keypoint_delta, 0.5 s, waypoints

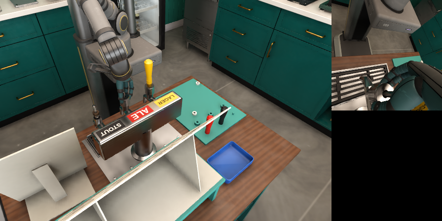R -136 540 601, -8 95 -30, 28 31 91, 32, tips 13 16 105, 21 61 106, 5 60 106. Base. Camera 747, 1 71 71, 100 -2 0

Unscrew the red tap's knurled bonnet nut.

R482500500554504512513495486t501512498i498493499m500493498 B500500500
